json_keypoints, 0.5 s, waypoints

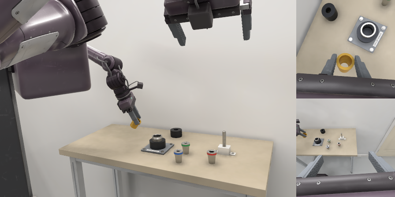R 269 -411 454, 70 44 -57, 55 -84 2, 110. L 437 210 125, 41 -6 -91, -62 -75 -23, 42. Base. Camera -98 -751 434, 52 83 -19, 84 -54 -7
{"right": {"points": [185.9, -463.7, 522.0, 233.9, -356.3, 452.8, 304.9, -465.2, 455.1]}, "left": {"points": [388.0, 217.0, 234.4, 417.6, 186.7, 117.8, 456.0, 233.8, 132.0]}, "base": [0.0, 0.0, 0.000]}

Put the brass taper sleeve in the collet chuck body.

{"right": {"points": [185.0, -463.3, 522.2, 233.2, -356.1, 453.0, 304.1, -465.0, 455.5]}, "left": {"points": [386.4, 169.6, 199.8, 456.1, 106.2, 121.3, 480.7, 151.0, 123.5]}, "base": [-0.1, 0.0, 0.000]}
